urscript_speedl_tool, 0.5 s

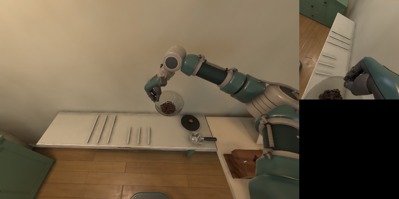R 31 397 370, 23 97 -8, -91 24 34, 0, tips 15 42 124, 21 53 126, 4 52 124, -12 47 121, -28 50 110. Base. Head 0 47. Camera 1604, 0 73 68, 100 0 0

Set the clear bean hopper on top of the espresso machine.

speedl(in_tool([0.001, -0.002, 0.000, 0.00, 0.00, 0.00]), a=5)
rq_move(253)
set_thumb([0.000, 0.000, 0.000])
set_index([0.000, -0.002, -0.002])
set_middle([0.000, 0.000, 0.000])
set_ring([-0.001, 0.002, 0.001])
set_little([0.000, 0.000, 0.000])
set_base([0.013, 0.024, 0.043])
set_head([0.00, 0.00])
